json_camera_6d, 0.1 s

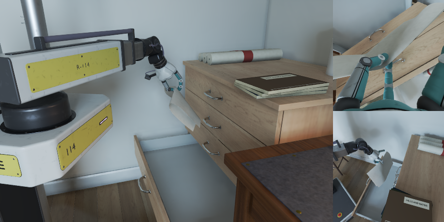R 47 -104 1164, 47 64 61, 51 -76 41, 71, tips 0 -9 147, 98 57 126, -8 5 147. Camera 1100, -2 -94 -35
{"arm": {"position": [0.047, -0.104, 1.164], "rotation": [-0.724, -0.116, 0.680, 0.506, -0.759, 0.410], "gripper": 0.071, "thumb": [0.000, -0.009, 0.147], "index": [0.098, 0.057, 0.126], "middle": [-0.008, 0.005, 0.147]}}

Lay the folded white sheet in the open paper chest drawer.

{"arm": {"position": [0.053, -0.097, 1.168], "rotation": [-0.731, -0.150, 0.665, 0.542, -0.719, 0.434], "gripper": 0.068, "thumb": [0.000, -0.008, 0.147], "index": [0.097, 0.056, 0.127], "middle": [-0.005, 0.003, 0.145]}}
